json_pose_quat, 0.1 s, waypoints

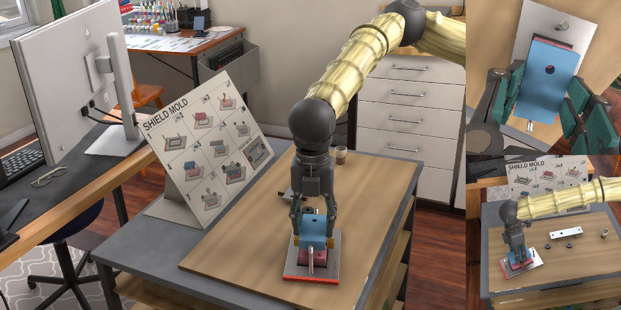R 559 339 100, -1 0 -100, -92 -38 1, 53. Camera 176 1083 698, 55 -70 -46, -81 -57 -9
{"arm": {"position": [0.559, 0.339, 0.100], "rotation": [0.001, 0.831, -0.557, -0.003], "gripper": 0.053}}

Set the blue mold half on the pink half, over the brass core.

{"arm": {"position": [0.560, 0.338, 0.089], "rotation": [-0.002, 0.830, -0.558, -0.004], "gripper": 0.051}}
